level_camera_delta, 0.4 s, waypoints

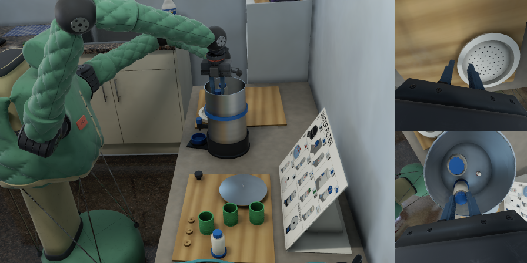R 19 701 1402, 0 100 1, 98 0 -22, 26. L 48 914 1748, 0 100 0, -49 0 -87, 32. Base. Camera 984, -4 53 85, 100 8 0

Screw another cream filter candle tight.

R500498500499463500515 L500500500 B500500500
